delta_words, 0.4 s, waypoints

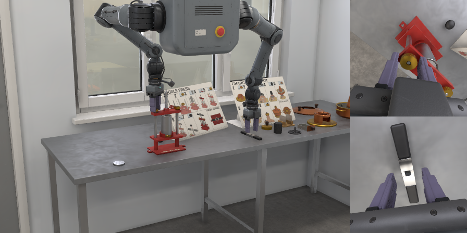R 433 728 2493, 1 100 0, 86 -1 50, 48. L -101 540 2237, 0 100 0, 46 0 89, 37. Base. Camera 1529, 0 25 97, 100 0 0

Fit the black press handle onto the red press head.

R right 0 L left 1 down 1 ccw 55 B500500500
